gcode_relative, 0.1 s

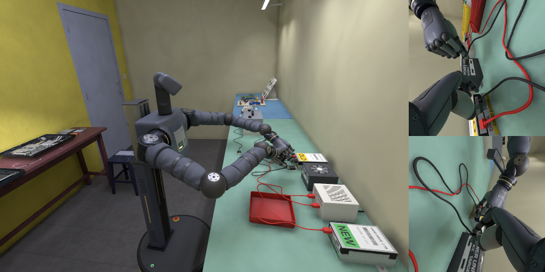R 664 37 79, 71 6 -70, -4 100 5, 2, tips 13 33 125, 17 54 126, 6 46 62, -10 43 55, -22 42 51. L 700 161 50, 69 5 -72, -18 98 -11, 17, tips 15 -24 124, 15 -70 126, 6 -44 73, -10 -40 65, -22 -39 57. Base. Camera 525 -930 627, -26 89 -37, 96 26 -6

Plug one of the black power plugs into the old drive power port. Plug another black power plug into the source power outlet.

T1 G91 G1 X7.0 Y1.6 Z-8.7 A0.8 B0.2 C-0.6 S0.1
T2 G91 G1 X-1.7 Y-0.3 Z3.1 A0.0 B0.0 C0.0 S17.0
T2 M100 (thumb) -0.1 -1.5 -0.1
T2 M100 (index) 0.6 1.3 0.0
